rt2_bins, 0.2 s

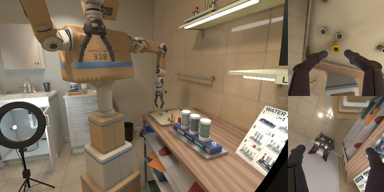R 293 -186 1301, 0 0 -100, 0 100 0, 126, tips 0 -74 146, 0 74 147. L 46 517 887, 0 0 -100, 99 -17 0, 34, tips 0 26 146, 0 -25 146. Base. Camera 894 -524 1286, -69 69 -22, 71 70 -2

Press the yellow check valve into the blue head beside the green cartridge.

0 128 128 128 128 128 128 0 128 128 128 128 128 128 128 128 127 128 128 128 185 128 128 128 128 128 128 128 128 128
